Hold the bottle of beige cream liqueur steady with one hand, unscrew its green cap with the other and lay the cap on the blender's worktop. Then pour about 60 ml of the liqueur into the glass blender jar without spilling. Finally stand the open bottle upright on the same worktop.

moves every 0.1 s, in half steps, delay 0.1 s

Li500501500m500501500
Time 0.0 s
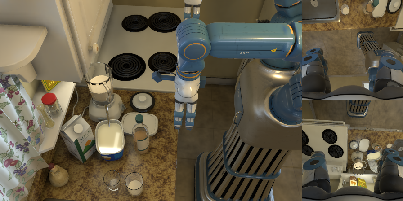C553 R536661477500600500490500400115t500428616i515570617m485570617e608612505 L522658370500600500510500600115t500572616i515429617m485429617e598615375

R500500500500502500500t500505500i500494500m500494500 L501504502498502501500t500495500i500506500m500506500
R501502497500506500500t500511500i500488500m500488500 L499512503498504504500t500488500i500512500m500512500
R498506494500512500500t500511500i500489500m500489500 L497524507498506508500t500493502i500502501m500502501
R496508491500516500500t500510499i500490499m500490499 L498538511496510512500t500492502i500506501m500506501
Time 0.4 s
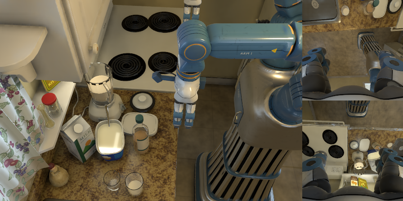C553 R536661476500600500487500401104t500435617i515562618m485562618e608612505 L521660370498600499512501599105t500565617i515438618m485438618e599615375

R494512487500522500500t500510499i500490499m500490499 L497554514494516516500t500499499i500503499m500503499
R492516484500530500500t500511500i500489500m500489500 L496568519493520522500t500499498i500502499m500502499
R492520481500534500500t500511500i500488500m500488500 L496576519494522526500t500500498i500502499m500502499
R492518481500534500500t500512500i500488500m500488500 L496580522496524527500t500499500
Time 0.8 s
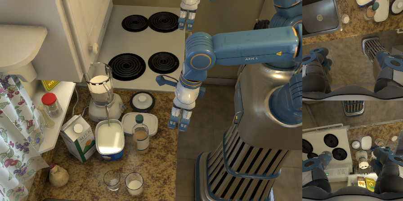C553 R534665473500600500465500406077t500449616i515549618m485549618e605612503 L520676374481598495526509596099t500562616i515440618m485440618e607612374

R490518482500534500500t500511500i500488500m500488500 L495582521498522526500t500492502i500507501m500507501
R490520482500534500500t500501500i500499500m500499500 L495582521501520526500t500499500i500501500m500501500
R490520482500536500500t500506499i500495499m500495499 L493582522504520527500t500497500i500502500m500502500
R489520481500538500500t500503500i500497500m500497500 L494586523505520528500t500503499i500498499m500498499
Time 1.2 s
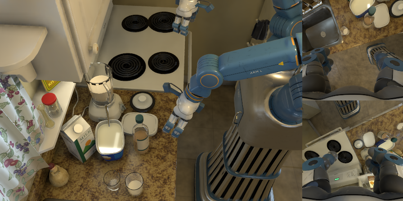C553 R532669469501600500441500419062t500457616i515541617m485541617e602613500 L519694379462593500539516591092t500558617i515443618m485443618e610612373

R491520480501536502500t500505500i500496500m500496500 L494592523507518529500t500502499
R490518482501534502500t500505499i500496499m500496499 L494596523511518527500
R490518482498534501500t500511497i500491498m500491498 L492598524515514526500
R490520482498534501500t500502500i500498500m500498500 L491598523518512526500
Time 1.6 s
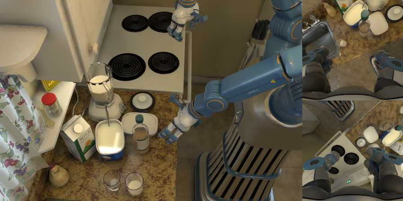C553 R530674465500600500421500439049t500464615i515536617m485536617e600614496 L518715385445582513547518587096t500560616i515442617m485442617e602616370

R490520482500536500500t500498501i500501501m500501501 L491596523521510527500
R491520480500536500500 L493592522524506528500e425572454
R491520480500536500500 L493588522525502526500
R490518482500534500500t500499500 L493586522527500525500
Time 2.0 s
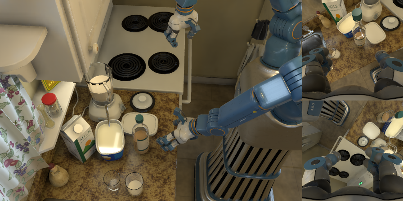C553 R527679460500600500407500463051t500462616i515536617m485536617e597616493 L516736390431566528548513587096t500560616i515442617m485442617e586631361

R490518482500534500500 L492582520525498526500
R490518482500536500500 L494578516524496525500
R492520481500536500500 L496570515524494525500
R492520481500536500500 L497564517522494526500
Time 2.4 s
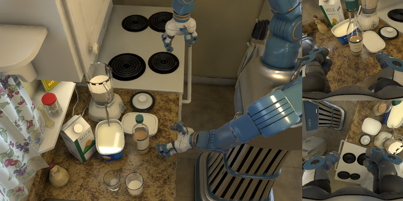C553 R525683456500600500401500489052t500462616i515536618m485536618e594617489 L514753394419546537544505590096t500560616i515442617m485442617e573656351

R490520482500536500500 L497560517520492525500
R490518482498534501500 L496560515519490528500
R490518482500534500500 L496560515517490529500
R492518481500534500500 L497556514516490530500
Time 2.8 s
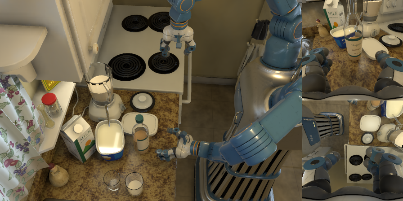C553 R523687453500600500401500513052t500462616i515536618m485536618e592619485 L514765397410525537538501592096t500560616i515441617m485442617e569677347

R494516485500530500500 L498548511512490528500
R495512489501524502500 L500538510509492523500
R495508493501516502500 L498528508507494517500
R497506495500512500500 L499518506505496511500
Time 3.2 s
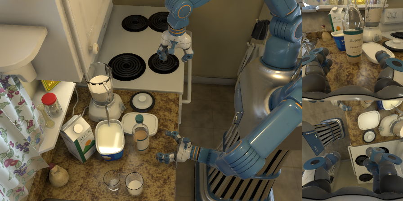C553 R521690449500600500406500535052t500462616i515536618m485536618e590621481 L513776400405503532532500595096t500560616i515441617m485441617e569705349

L501508502502498506500
hold
hold
L501500502
R502500499
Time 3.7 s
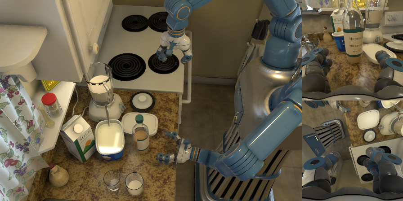C553 R521691449500600500407500538052t500462616i515536618m485536618e590621481 L513777400405500531531500595096t500560616i515441617m485441617e570708349

hold
hold
R502500499
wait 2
R502498499500502500500i500499500m500499500
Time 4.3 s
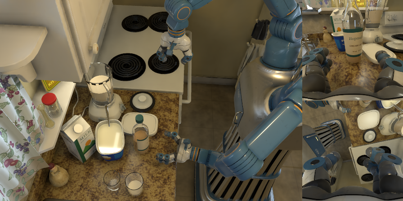C553 R521691449500600500407500537052t500462616i515536618m485536618e590621480 L513777400405500531531500595096t500560616i515441617m485441617e570708349

R502500499500504500500t500503500i500498500m500498500 L492498503
R501500497498508501500t500504499i500496499m500496499 L482496505
R498502494500514500500t500502500i500498500m500498500 L467496513
R497504492500520500500t500502500i500498500m500498500 L454494517
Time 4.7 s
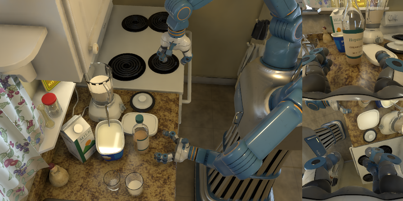C553 R521691448500600500410500544047t500465615i515534617m485534617e590621480 L509777402405500531531500595096t500560616i515441617m485441617e568708351

R496508491500528500500t500507499i500494499m500494499 L441494521
R496508491500534500500t500501500i500499500m500499500 L437496521
R497508488500536500500t500505499i500495499m500495499 L438496523
R495508486500536500500t500499501i500501501m500501501 L443498519t500497500i500503500m500503500
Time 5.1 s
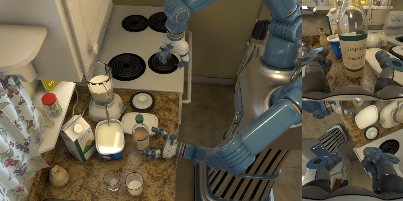C553 R520693446500600500421500561041t500468615i515531617m485531617e589622478 L497776406405500531531500595096t500560616i515441617m485441617e565708355

R495508486500536500500 L449498518t500495500i500505500m500505500
R495508486500536500500 L454498514t500495500i500505500m500505500
R497508488500536500500t500499500i500501500m500501500 L463498510t500499500i500501500m500501500
R497508488500536500500 L472498509t500495501i500504501m500504501
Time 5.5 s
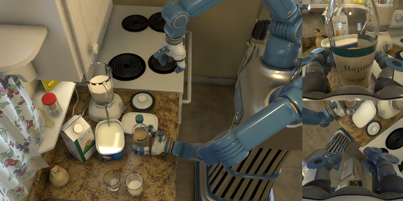C553 R519695443501600500444500583042t500467616i515532618m485532618e588624473 L484776409405500531531500595088t500556616i515446617m485446617e561709362

R497508488501536502500 L483500507t500498500i500503500m500503500
R497508485501536502500 L491500504t500495500i500505500m500505500
R495508486500536500500 Li500504500m500504500
R495510486500536500500 Lt500496500i500505500m500505500
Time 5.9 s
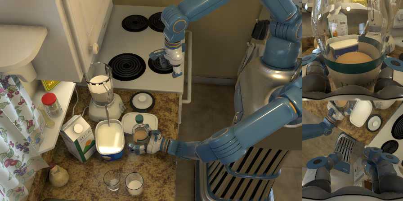C553 R518697440500600500469500595042t500467616i515532617m485532617e587626469 L482776410405500531531500595080t500552616i515450617m485450617e560710364

R497508488500536500500 Lt500496500i500505500m500505500
R497508488500536500500 Lt500495500i500505500m500505500
R497508488500538500500 Li500505500m500505500
R495508486498536501500 Lt500495500i500505500m500505500
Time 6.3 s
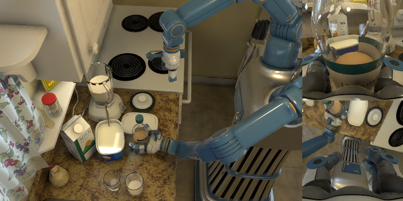C553 R516699437500600500498500600042t500467616i515532617m485532617e587628465 L482776410405500531531500595070t500547616i515455617m485455617e560710364

R495508486498536501500 Lt500495500i500505500m500505500
R497510488500536500500 Lt500495500i500505500m500505500
R497508488500536500500 Lt500495500i500505500m500505500
R497508488500534500500 Lt500499500i500505500m500505500
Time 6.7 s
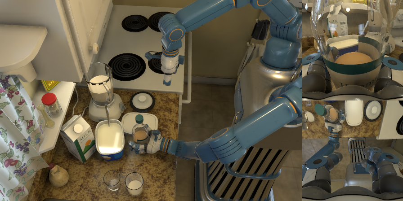C553 R515701434500600500522500598042t500467616i515532617m485532617e586629462 L482776410405500531531500595061t500543616i515459617m485459617e560710364

R497506488500530500500 Lt500501500i500505500m500505500
R497506492500524500500 Li500505500m500505500
R498504494500516500500 Li500505500m500505500
R499500496500510500500 Li500505500m500505500
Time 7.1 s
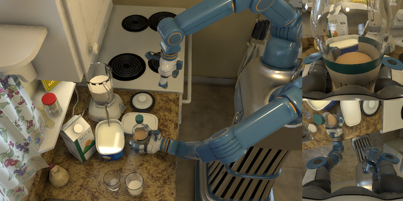C553 R515703432500600500542500591042t500467616i515532617m485532617e585631459 L482776410405500531531500595056t500543616i515464617m485464617e560710364

Li500505500m500505500
Li500505500m500505500
R501500502 Li500505500m500505500
Li500505500m500505500
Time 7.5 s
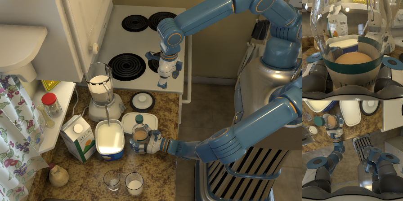C553 R514703432500600500545500589042t500467616i515532617m485532617e585632458 L482776410405500531531500595051t500543616i515470618m485470618e560710364

Li500506500m500506500
Lt500494499i500504498m500504498
Lt500487497i500508496m500508496
R501498502 Lt500482495i500512494m500512494
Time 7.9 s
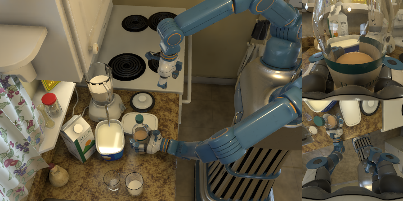C553 R514703432500600500545500589042t500467616i515532617m485532617e585632458 L482776410405500531531500595046t500541616i515473617m485473617e560710364

L503498501
Lt500485496i500514495m500514495
hold
hold
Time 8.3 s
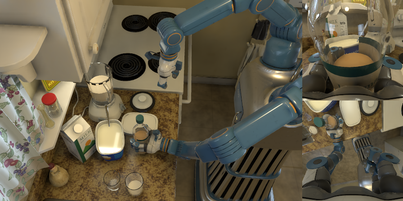C553 R514703432500600500545500589042t500467616i515532617m485532617e585632458 L482776411405500531531500595040t500536615i515473617m485473617e560710364

R502500499501502502500 L502494499
R502502499 L502490499
R501504497500506500500 L504482502
R502506496500508500500 L510474508e494476499
